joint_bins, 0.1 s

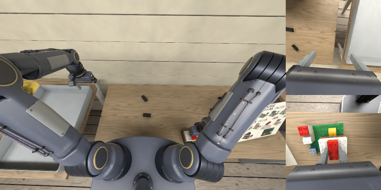R joints 9 37 -36 141 -49 -7 5, 225 -333 95, 0 0 -100, -10 99 0, 30. L joints 1 18 -14 98 -17 60 -6, 437 344 307, 0 0 -100, 0 100 0, 110. Torso joints 574. Base. Camera 43 2 835, 55 1 -83, 2 -100 0

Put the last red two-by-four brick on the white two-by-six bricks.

127 130 126 128 126 126 131 0 128 128 128 128 128 128 128 255 128 128 128 128
